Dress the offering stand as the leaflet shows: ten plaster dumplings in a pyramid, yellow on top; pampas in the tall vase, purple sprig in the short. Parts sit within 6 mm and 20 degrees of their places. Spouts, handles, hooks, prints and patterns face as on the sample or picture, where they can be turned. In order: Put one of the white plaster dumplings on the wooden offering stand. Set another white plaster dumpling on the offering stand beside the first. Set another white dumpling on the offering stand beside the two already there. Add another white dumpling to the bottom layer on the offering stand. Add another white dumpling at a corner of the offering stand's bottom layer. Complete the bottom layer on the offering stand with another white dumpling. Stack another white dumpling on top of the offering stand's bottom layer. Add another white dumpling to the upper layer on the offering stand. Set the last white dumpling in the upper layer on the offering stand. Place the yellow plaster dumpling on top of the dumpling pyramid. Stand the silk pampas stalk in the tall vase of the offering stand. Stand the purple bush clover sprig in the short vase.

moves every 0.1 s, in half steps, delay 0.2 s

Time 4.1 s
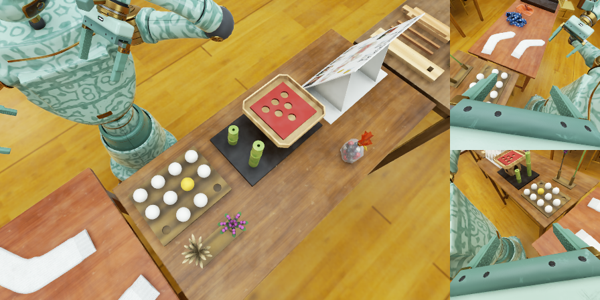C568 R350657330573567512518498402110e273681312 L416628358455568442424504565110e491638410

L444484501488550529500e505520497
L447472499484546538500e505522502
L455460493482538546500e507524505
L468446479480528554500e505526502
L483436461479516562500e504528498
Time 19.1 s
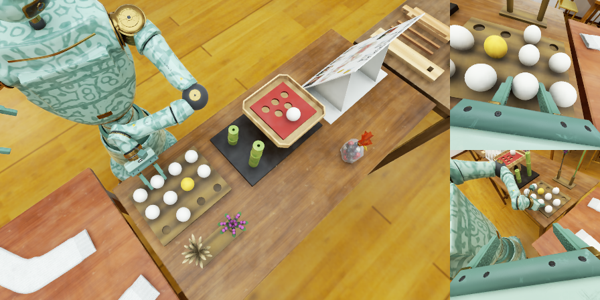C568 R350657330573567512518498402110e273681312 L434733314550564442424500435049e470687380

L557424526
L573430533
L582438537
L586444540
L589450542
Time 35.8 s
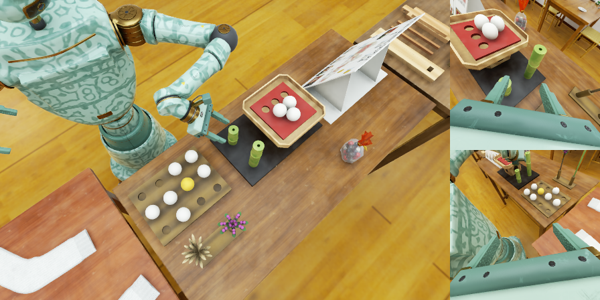C568 R350657330573567512518498402110e273681312 L497695349576564488483500401063e495659414

L406516437500528500500e470504425
L408520436500528500500e464518426
L407520434498528501500e462526430
L408522436498528501500e458534436
L410526435501528502500e453540439
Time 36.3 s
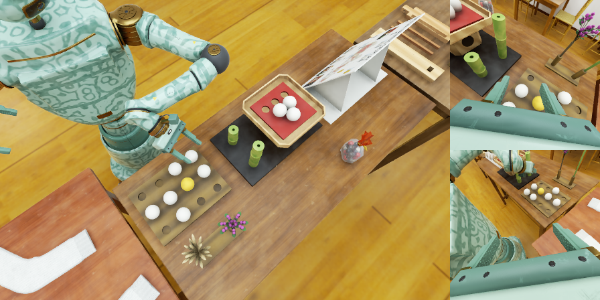C568 R350657330573567512518498402110e273681312 L469699329569564466456501410063e487659393

L412528434500528500500
L414534433500528500500
L417538431498528501500
L423542430498524501500
L431548433498518501500e442546465
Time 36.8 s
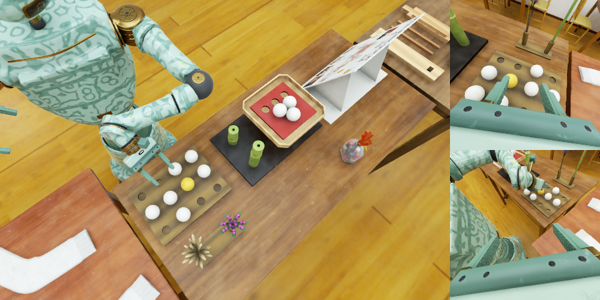C568 R350657330573567512518498402110e273681312 L444707311558565450435501424063e474669376

L447552440498512501500e449542473
L468556449500508500500
L485542465
L497520486498502501500
L502504499
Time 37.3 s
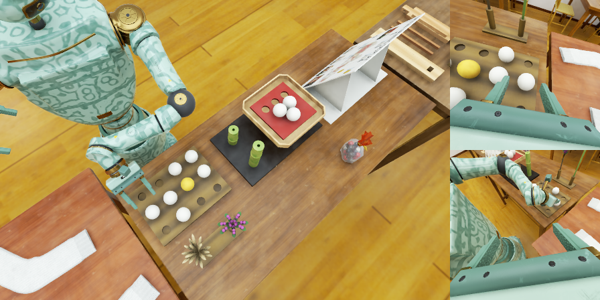C568 R350657330573567512518498402110e273681312 L428721294550565442424501435063e459679367

hold
hold
hold
hold
L503498501
hold
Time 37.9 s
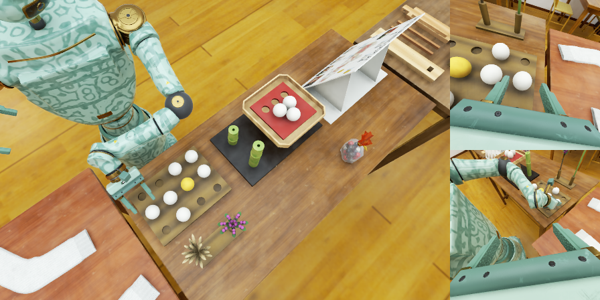C568 R350657330573567512518498402110e273681312 L427723292549564442424500435063e458681366

hold
hold
L510526490
L521550480
L523550479
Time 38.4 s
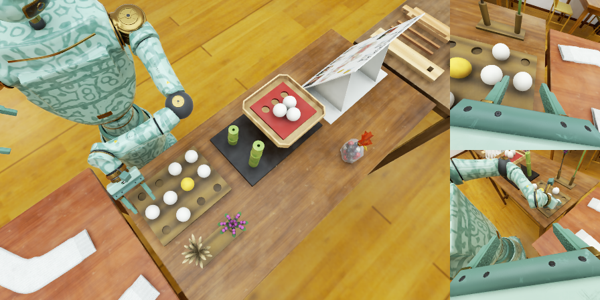C568 R350657330573567512518498402110e273681312 L428724291549564441424500435063e458680367

L516540484
L509526491
L503514494
L501506497
hold
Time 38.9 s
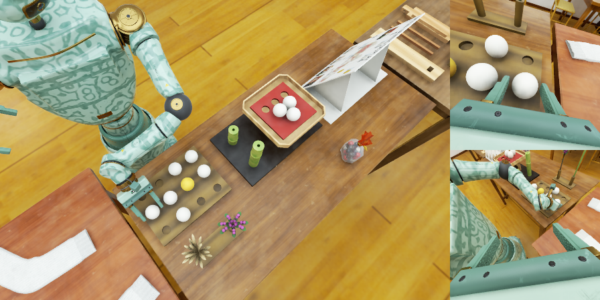C568 R350657330573567512518498402110e273681312 L432735287550564442424500435063e457684367

hold
hold
L501500502500500500482
hold
hold
L498498501
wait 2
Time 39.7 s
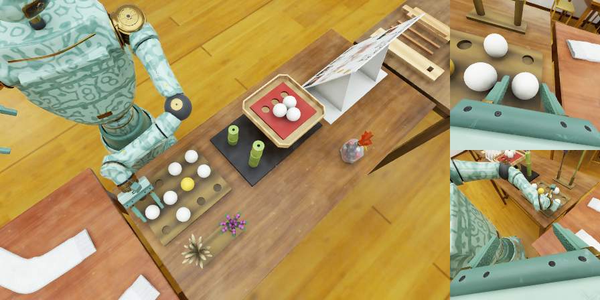C568 R350657330573567512518498402110e273681312 L432736286549564441424500435063e457684367

L500494500
L500476500
L502454504
L515436515
L531428528
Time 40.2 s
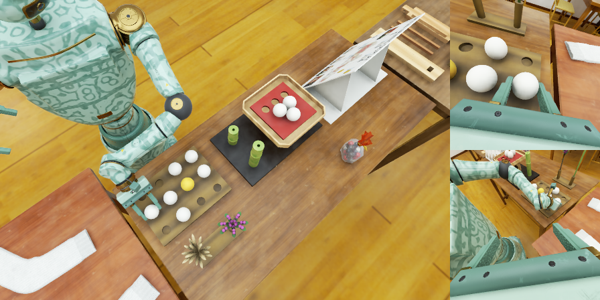C568 R350657330573567512518498402110e273681312 L432732286549564441424500436049e457684367

L548432542
L563440557e569464547
L571450564
L574458569
L575464571
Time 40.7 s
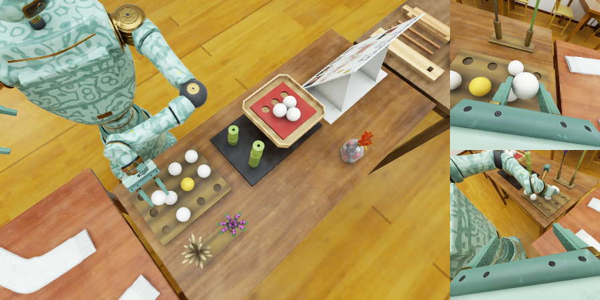C568 R350657330573567512518498402110e273681312 L444715297549564441423499436049e470676374

L578468572
L578470572
L578474572
L579476573
L577480574
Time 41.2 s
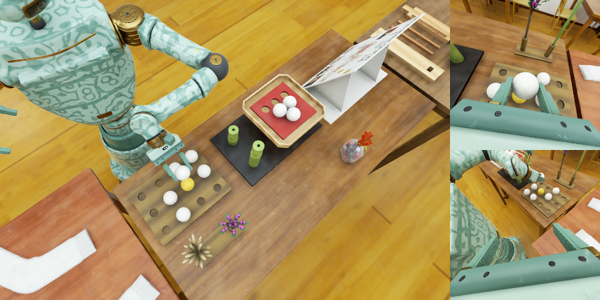C568 R350657330573567512518498402110e273681312 L464706316549564441423499436049e488669396

L577480574
L577482574
L577484574
L576484572
L577484574
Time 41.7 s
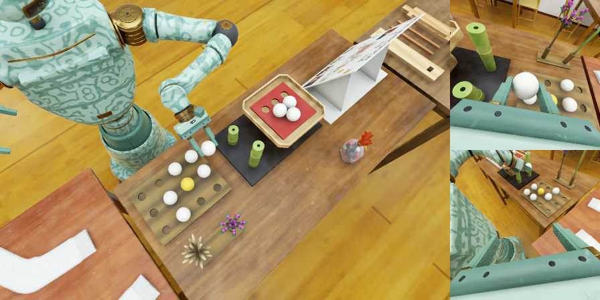C568 R350657330573567512518498402110e273681312 L485700336549564441423500436049e496664427

L576486572502500499500
L577486574
L574488573
L575488575
L577490574e460490577
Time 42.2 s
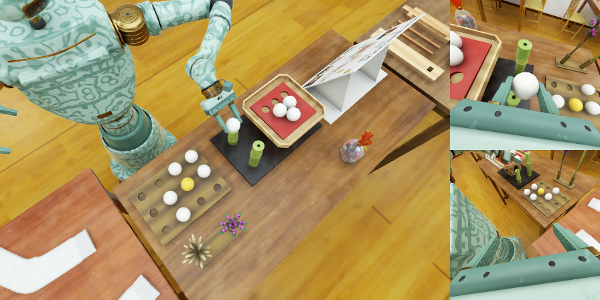C568 R350657330573567512518498402110e273681312 L506696356549564441423500436049e491658457

L577490574
L578494572
L577500570
L573506563e477494529
L566516550e489500513
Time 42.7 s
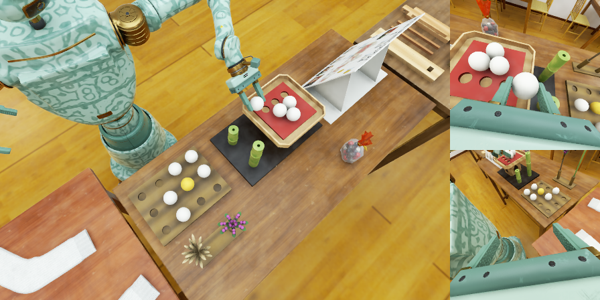C568 R350657330573567512518498402110e273681312 L527694376549564441423500436049e481654476

L556522536e497502504
L531516519
L508504507
hold
hold
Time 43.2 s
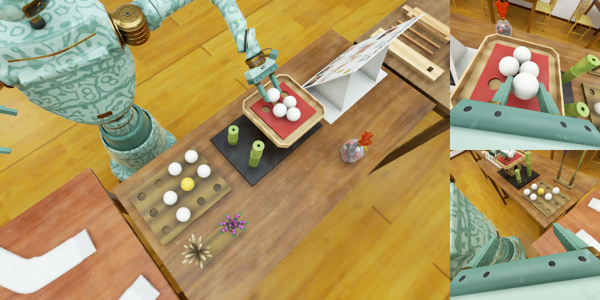C568 R350657330573567512518498402110e273681312 L541698386550564441424500436049e478653480

hold
hold
L498500501501500502500
L497500499
hold
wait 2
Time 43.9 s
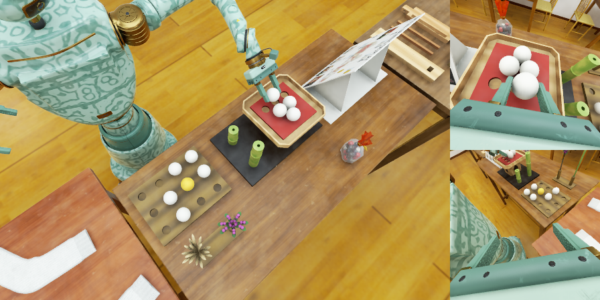C568 R350657330573567512518498402110e273681312 L541698387549565442424500435049e478653480

L515514506
L529528512
L524530507
L512522500
L504512498
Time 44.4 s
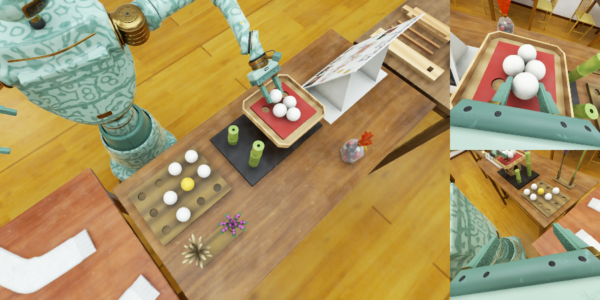C568 R350657330573567512518498402110e273681312 L545702388549565442424500435049e478653479

L499506498
L500504500
hold
hold
hold
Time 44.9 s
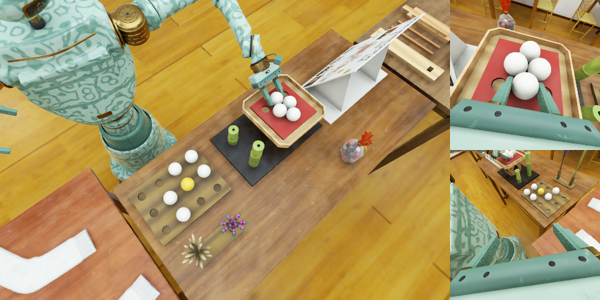C568 R350657330573567512518498402110e273681312 L546705387549565442424500435049e480653478

L497498499500500500515
hold
hold
L501500502
L497488506
